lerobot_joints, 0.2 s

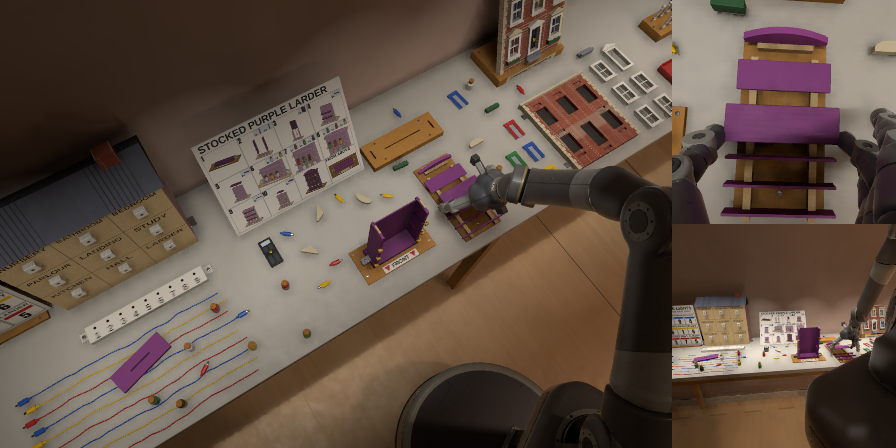R joints 61 50 12 102 15 8 43, 499 -484 59, 37 -20 -91, -45 -89 1, 121, tips 0 -76 176, 30 98 175, 0 69 178, -30 98 176. Torso joints 842. Base. Camera 483 228 1300, 21 -33 -92, -84 -54 0
{"j1.pos": 61.4, "j2.pos": 49.6, "j3.pos": 12.0, "j4.pos": 101.7, "j5.pos": 14.6, "j6.pos": 8.5, "j7.pos": 42.8, "grip.pos": 80, "thumb_x.pos": 0.0, "thumb_y.pos": -75.6, "thumb_z.pos": 176.2, "index_x.pos": 30.3, "index_y.pos": 98.4, "index_z.pos": 175.4, "middle_x.pos": 0.0, "middle_y.pos": 68.9, "middle_z.pos": 178.2, "ring_x.pos": -30.3, "ring_y.pos": 98.1, "ring_z.pos": 175.5, "t1.pos": 842.5, "forward.pos": 0.0, "left.pos": 0.0, "turn_left.pos": 0.0}

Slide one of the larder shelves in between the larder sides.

{"j1.pos": 61.8, "j2.pos": 46.9, "j3.pos": 12.8, "j4.pos": 105.8, "j5.pos": 15.5, "j6.pos": 6.7, "j7.pos": 43.2, "grip.pos": 70, "thumb_x.pos": 0.0, "thumb_y.pos": -60.5, "thumb_z.pos": 177.8, "index_x.pos": 30.3, "index_y.pos": 98.3, "index_z.pos": 175.5, "middle_x.pos": 0.0, "middle_y.pos": 46.1, "middle_z.pos": 178.8, "ring_x.pos": -30.3, "ring_y.pos": 98.0, "ring_z.pos": 175.6, "t1.pos": 842.5, "forward.pos": -0.2, "left.pos": 0.0, "turn_left.pos": 0.0}
